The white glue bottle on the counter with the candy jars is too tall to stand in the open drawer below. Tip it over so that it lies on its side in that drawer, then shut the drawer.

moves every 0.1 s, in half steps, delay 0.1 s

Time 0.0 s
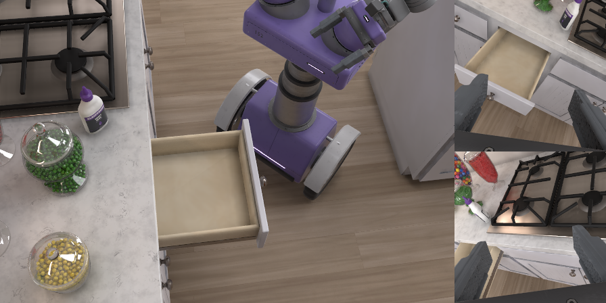C563 R464719549433549444450526583094e566675543 L558728432423557472459489591094e648683507

hold
L490502499
L474508497501502498500
L453514494501506496500
L432518490501506496500
L415522489501506496500
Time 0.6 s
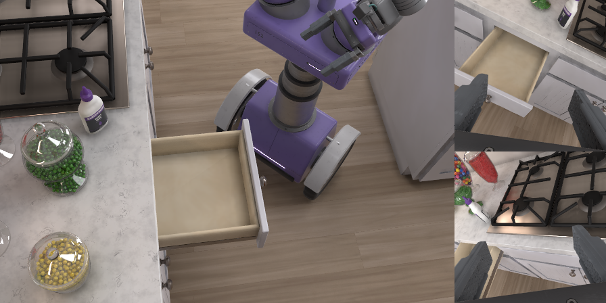C563 R464719549433549444450526583094e566675543 L550730431423559475461489592094e645680502

L405524488501508496500
L401526487500510497500
L398530488498510499500
L400530489500510500500
L401530490499508502500
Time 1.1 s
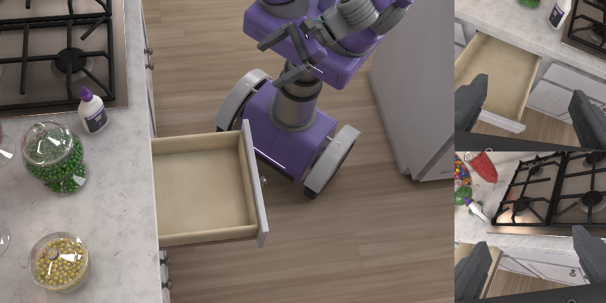C563 R464719549433549444450526583094e566675543 L524738427424562481469490594094e630675478

L400532492497508503500
L399534493496508505500
L400536492495506506500
L400536492496506507500
L401538493496506507500
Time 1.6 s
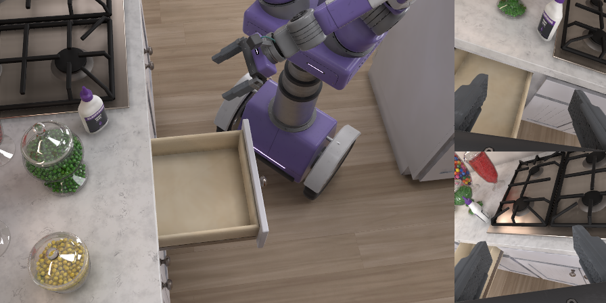C563 R464719549433549444450526583094e566675543 L497747425421559486476492597094e609678457

L401538493495504506500
L402538496494504508500
L400540497492504509500
L403542494494504510500
L403540497494504510500
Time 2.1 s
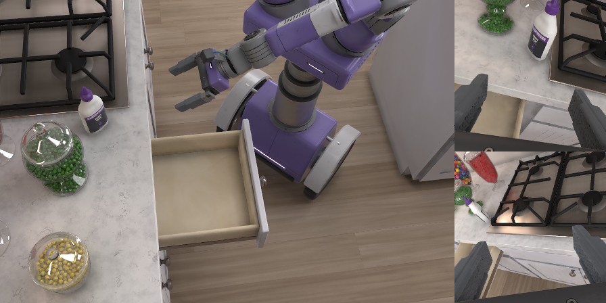C563 R464719549433549444450526583094e566675543 L470758423416553487481495598094e586690443

L405542498494504510500
L403542500493504512500
L409540497494502513500
L419538497495504512500
L434530497495502509500
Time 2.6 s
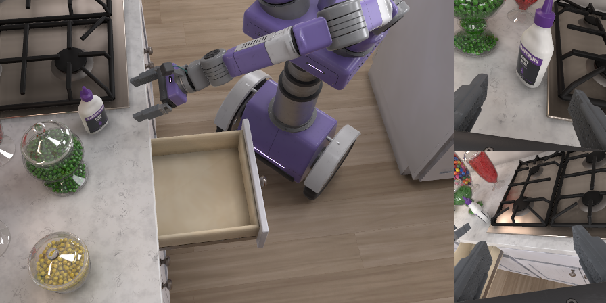C563 R464719549433549444450526583094e566675543 L444770423411544488485498599094e565709436

L453522497496502507500
L472510500498502506500
L490504497497500503500
hold
L500500500
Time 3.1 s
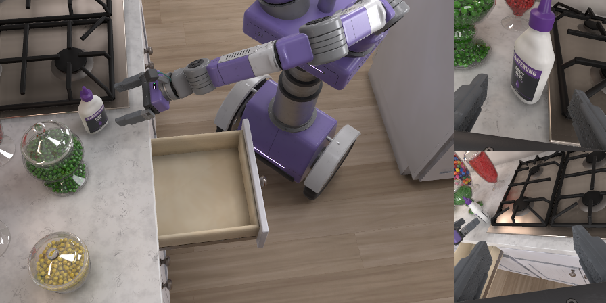C563 R464719549433549444450526583094e566675543 L435774422409539488487500599094e557721435

hold
L491504498
L476510498
L456520497
L440526491
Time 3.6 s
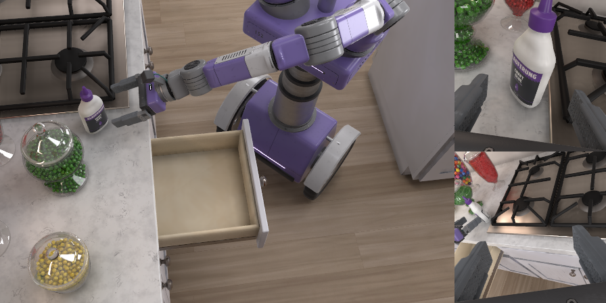C563 R464719549433549444450526583094e566675543 L431775422409539488487500599094e555723436

L435530490
L438528493
L450522494
L461516496
L476508498
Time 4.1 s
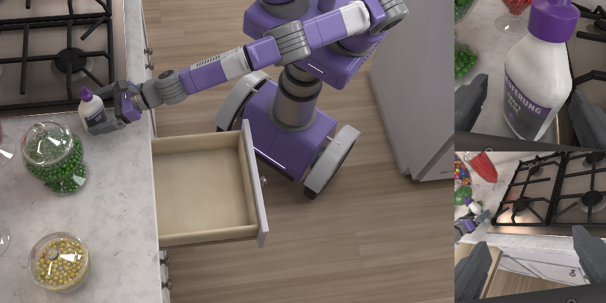C563 R464719549433549444450526583094e566675543 L416782420409540488487500599094e540740448

hold
hold
L501500498500500500460
L498500499500500500460
L500500500500500500460
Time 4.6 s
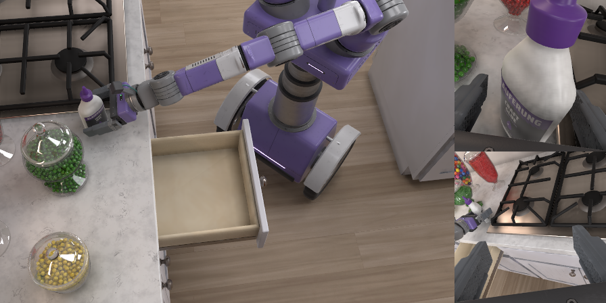C563 R464719549433549444450526583094e566675543 L414783420409539488487500599093e536746452

L500500500500500500460
L500500500500500500460
L500500500500500500460
L500500500500500500490
L500494500500500500490
L500482500500500500490
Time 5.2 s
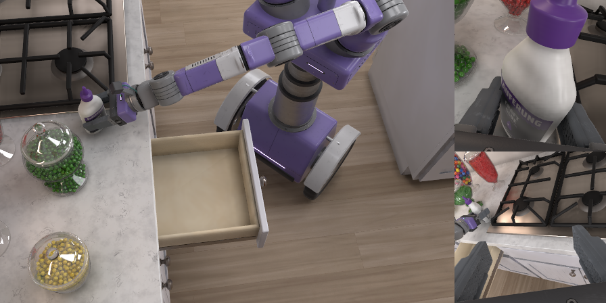C563 R464719549433549444450526583094e566675543 L414783420409539488487500599060e536746452

L500466500
L500454500
L500458500
L500470500
L500484500
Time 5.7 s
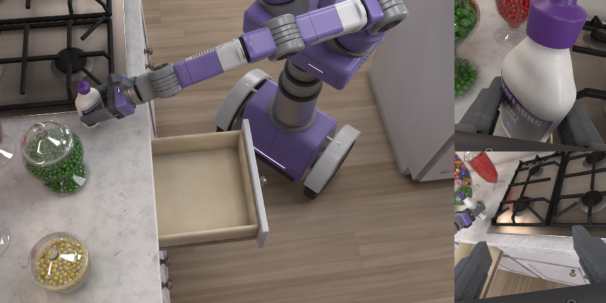C563 R464719549433549444450526583094e566675543 L414775420409540488487500599060e537741453

hold
hold
L503498500
L513500497495504496500
L528500492492508491500
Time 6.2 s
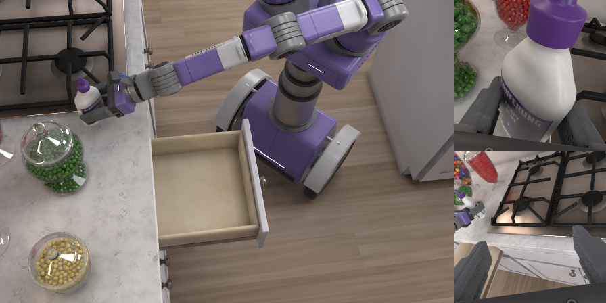C563 R464719549433549444450526583094e566675543 L414773420409540488487500599060e537739453

L543498486487512484500
L554500482484516479500
L562500482481518476500
L566502480481518473500
L569502477481518473500e534456481
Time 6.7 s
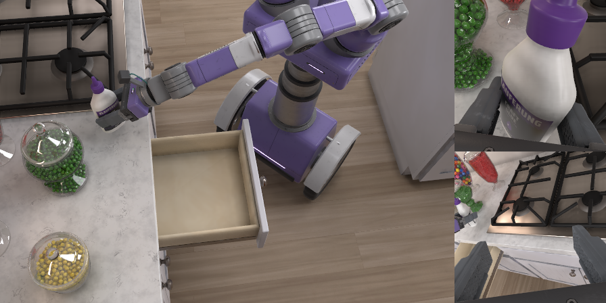C563 R464719549433549444450526583094e566675543 L428774416416554493502516599060e544727447

L569504477481520473500
L568508478481520473500
L566510477478520474500
L566514477478520474500
L565516476481520473500
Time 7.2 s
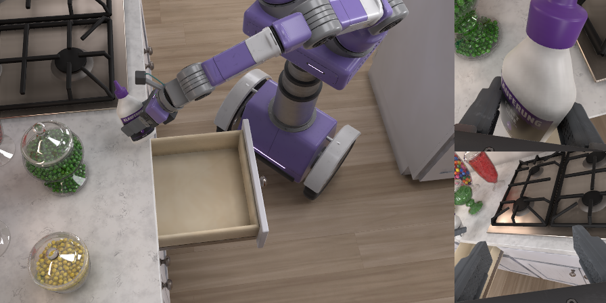C563 R464719549433549444450526583094e566675543 L446776410431572495526531592060e552716443

L563522475481520473500
L562526473481520473500
L557530475481520473500
L556534474479520475500
L553540474479520475500
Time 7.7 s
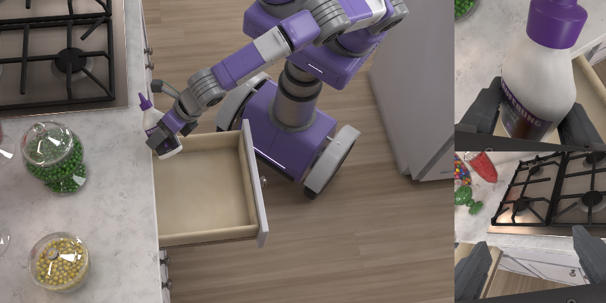C563 R464719549433549444450526583094e566675543 L463783403450586492551537578060e556712442

L549544473481520473500
L546548473481520473500
L544550472482520475500
L543554471482520475500
L538558470479522475500
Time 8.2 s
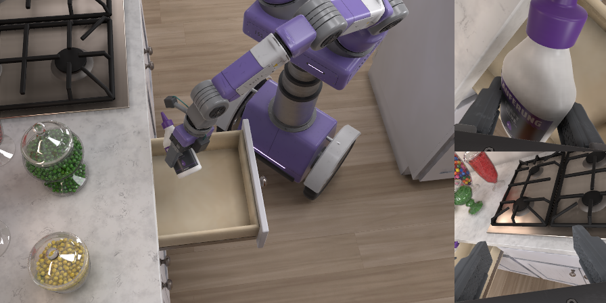C563 R464719549433549444450526583094e566675543 L476796395469594483573534559060e554715442

L534562471479522475500
L534564471482520475500
L533568470482520475500
L530574470481522473500
L526584472481520476500
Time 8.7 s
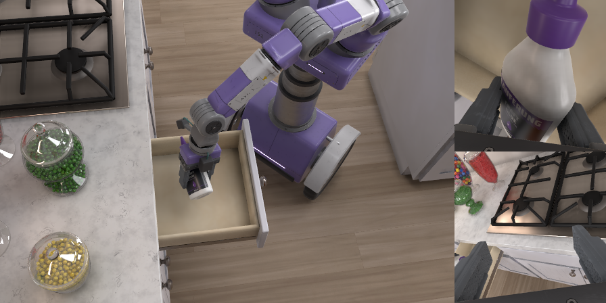C563 R464719549433549444450526583094e566675543 L486815387488595471590523537060e549724442

L522592474482518477500
L517588480486514483500
L510578488491510489500
L505558494
L503540497498502499500
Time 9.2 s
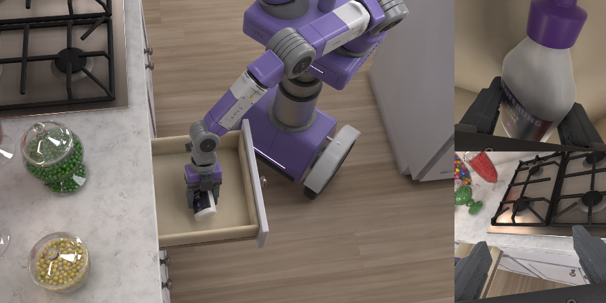C563 R464719549433549444450526583094e566675543 L490838382499592460597510522060e542743444

L500524500
L500518500500500500535
hold
hold
hold
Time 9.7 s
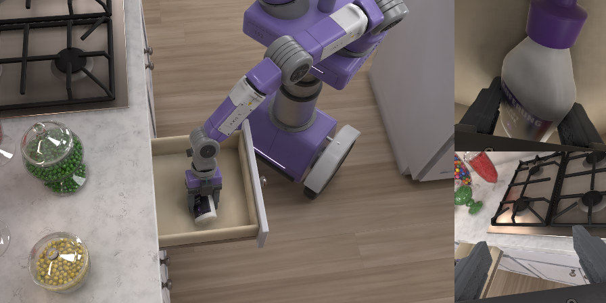C563 R464719549433549444450526583094e566675543 L490843381499591460597510522060e542750443

hold
hold
hold
hold
hold
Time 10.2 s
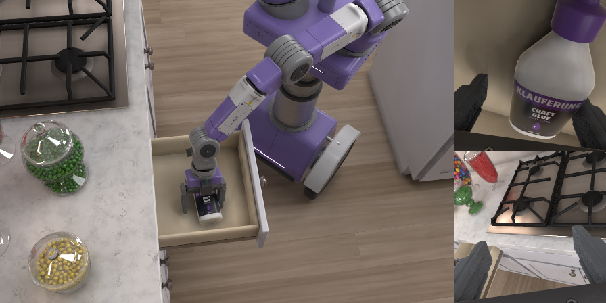C563 R464719549433549444450526583094e566675543 L490843381499591460597511522094e542750443

hold
L500480500
L502454501e507454495
L506424500500500503500
L516410500500500506460
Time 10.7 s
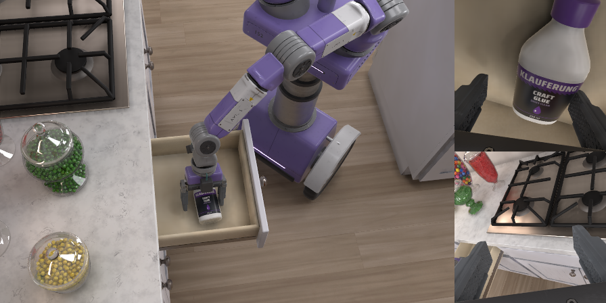C563 R464719549433549444450526583094e566675543 L491836382499592460597511522094e542745443

L537410502501500514460
L560418503502500523460
L577430505502500528500
L586444507504500529500
L593456507504498529460
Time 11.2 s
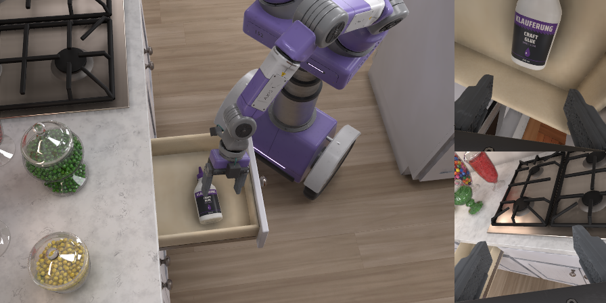C563 R464719549433549444450526583094e566675543 L505814382481590460593529521076e554713443

L596466507503498531460
L599482507503500534460
L597498506505500535460
L588518504503500537500
L576538503502500538500e574530442
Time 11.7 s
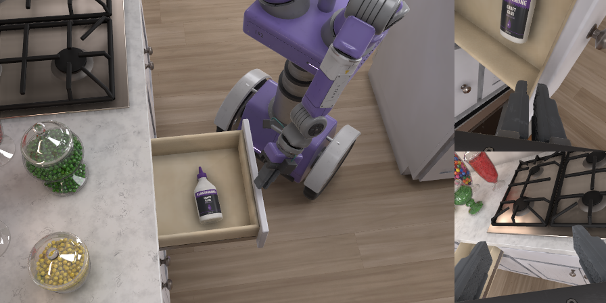C563 R464719549433549444450526583094e566675543 L531808384454580462579556523004e579697438

L560560500502500538500e552562432
L544578498503502537500e536588426
L521588497505502535500e521608429
L500586494503500531500
L472556493500500521500
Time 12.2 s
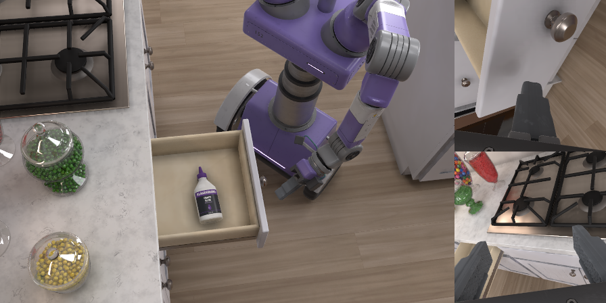C563 R464719549433549444450526583094e566675543 L543827384430561464556579524000e592715420

L455524491499500510500
L451506493
L455502494
L454500493
L447500492
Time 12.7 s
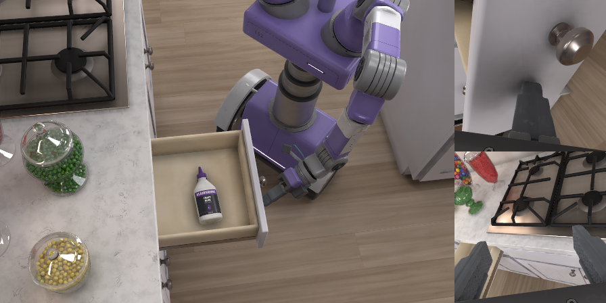C563 R464719549433549444450526583094e566675543 L532833382426556464550583524000e588727416

L427500488
L412500486e449512514
L401500485
L398500485
L398498485
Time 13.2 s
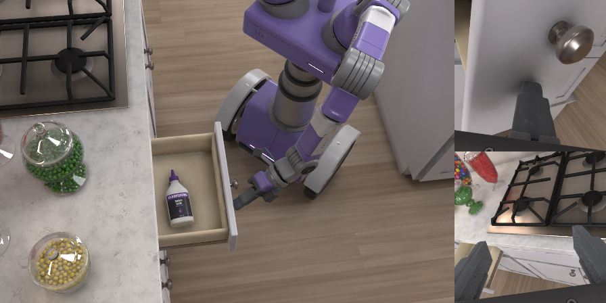C563 R464719549433549444450526583094e566675543 L510833379426556464551583524000e577730419

L398498485
L397498486
L397498486
L399500486
L401500487
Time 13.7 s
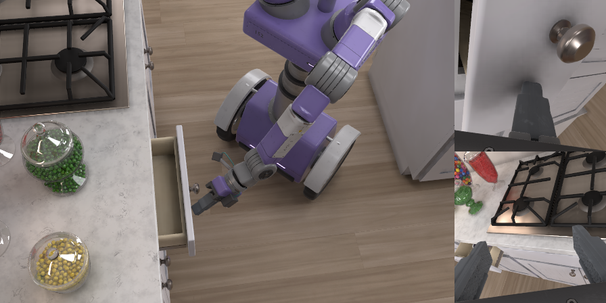C563 R464719549433549444450526583094e566675543 L482833374426556464551583524000e564740423

L412500489
L427500491
L450500494
L470500496
L483500496
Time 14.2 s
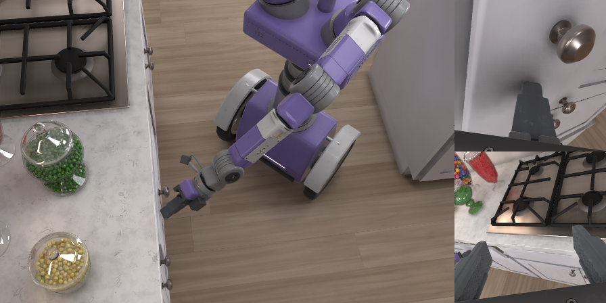C563 R464719549433549444450526583094e566675543 L463833372426556463551583525000e558757427

L490500497
L494500498
L495500496
hold
L497500497
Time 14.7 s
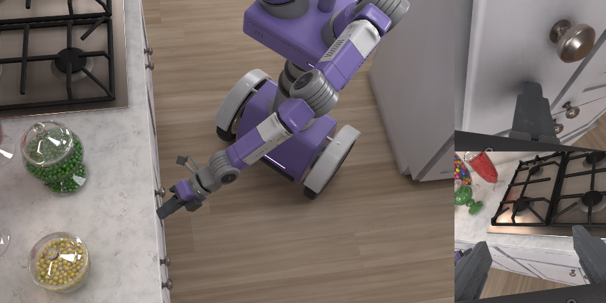C563 R464719549433549444450526583094e566675543 L460833371426556464551583524000e559762427

L497500497
L497500497
L497500497
L495500496
hold
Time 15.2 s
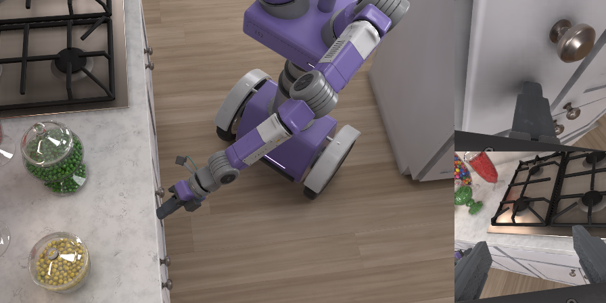C563 R464719549433549444450526583094e566675543 L460833371426556464551583524000e559764427

L497500497
L496500499
hold
hold
L497500500
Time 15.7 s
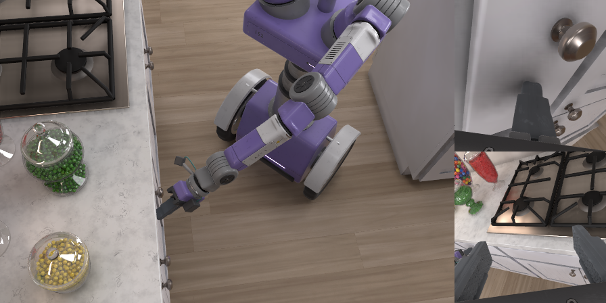C563 R464719549433549444450526583094e566675543 L459833371426556464550583524000e559766428

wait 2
L497500500
L494500500
L490500499
L487500500
L500502500
hold
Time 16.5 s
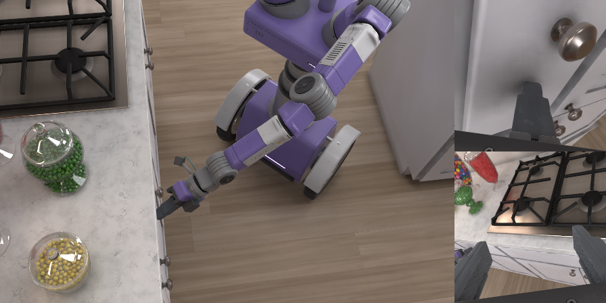C563 R465719549433548444450526583094e566675543 L459833371426556464551583524000e559768428

hold
hold
L498500499
hold
L503500503
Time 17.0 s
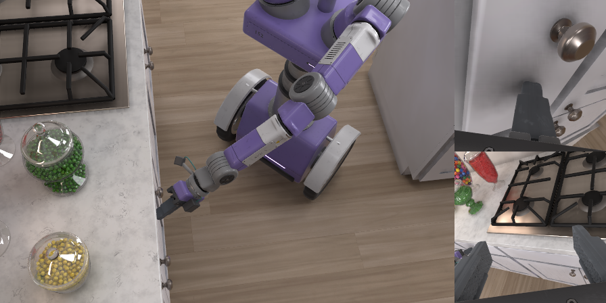C563 R464719549433549444450526583094e566675543 L459833371426556464550583524000e559766428

L519500505
L545496509500500500540e495420491
L574488508500500500540
L591478506500498500540
L597468508501498498540
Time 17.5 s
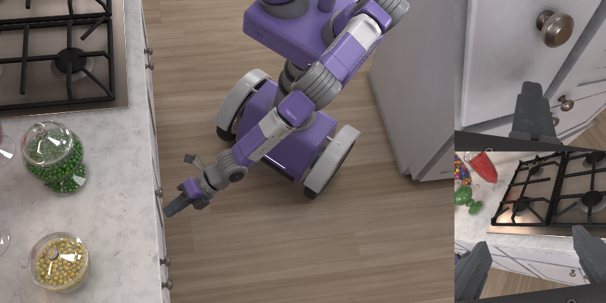C563 R464719549433549444450526583094e566675543 L468832373425556464550583524000e559751426

L591464513501500498540
L581464513500502500540
L562470510500502500540
L540478508501500498540
L520488507501500498535
